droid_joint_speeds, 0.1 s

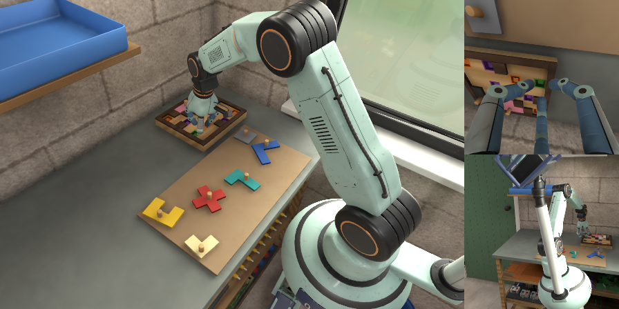R joints 109 38 94 8 40 -84, -232 -554 90, -14 -16 -98, 87 -50 -4, 29, tips 0 -23 147, 19 11 147, -20 11 147. Torso joints 196. Base. Camera 430 -88 737, -64 -33 -69, -51 86 7

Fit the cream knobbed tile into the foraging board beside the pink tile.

[-0.32, -0.50, 0.79, 0.08, -0.24, 1.07, 0.80, 0.000, 0.000, 0.000, 0.000, 0.000, 0.000, 0.000, 0.000, 0.000, 0.000, 0.000, 0.000, 0.00]
